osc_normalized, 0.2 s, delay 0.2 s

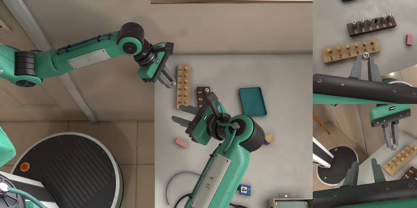R 497 -263 152, -17 77 -61, 97 23 1, 30. L 574 -143 78, 24 -56 -79, -92 -39 0, 15. Camera 270 -414 870, 25 28 -92, 74 -67 0

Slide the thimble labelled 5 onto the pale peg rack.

[0.000, -0.008, 0.006, 0.000, 0.000, 0.000, 0.46, 0.136, 0.056, -0.033, 0.002, 0.010, 0.100, 0.82]
